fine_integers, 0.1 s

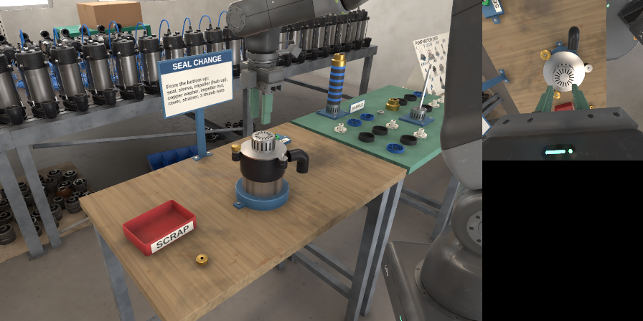R 469 -275 230, 1 1 -100, -66 75 0, 36. Camera 400 492 534, 13 -86 -49, -99 -15 -1
46924,-27496,23018,-11072,29297,98,3607

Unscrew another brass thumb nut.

45351,-32116,22347,-5432,30943,-24,3607
